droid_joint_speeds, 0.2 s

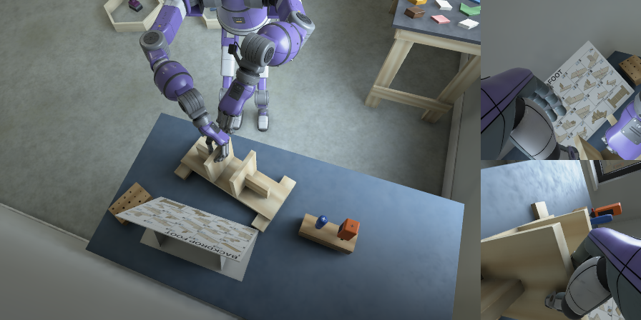R joints 123 16 -90 60 88 -46 -48, 729 0 180, 53 -15 -83, 18 98 -7, 12, tips 19 31 124, 16 59 125, 4 57 125, -12 53 120. L joints 136 15 -61 46 75 -79 1, 707 77 402, 10 -5 -99, -87 48 -11, 44, tips 15 -17 124, 21 -76 125, 4 -76 125, -12 -77 121. Torso joints 345. Base. Camera 1184 222 1194, -40 -12 -91, -12 99 -8

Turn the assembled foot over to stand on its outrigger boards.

[-0.13, -0.30, 0.19, -0.78, 0.45, -0.22, -0.69, 1.00, -0.007, -0.007, 0.006, -0.001, -0.015, -0.011, 0.002, -0.012, -0.010, 0.000, -0.007, -0.003, -0.01, -0.02, 0.00, -0.06, 0.00, 0.02, -0.03, 0.54, 0.000, 0.000, 0.000, 0.000, 0.000, 0.000, 0.000, 0.000, 0.000, 0.000, 0.000, 0.000, 0.005, 0.000, 0.000, 0.00]
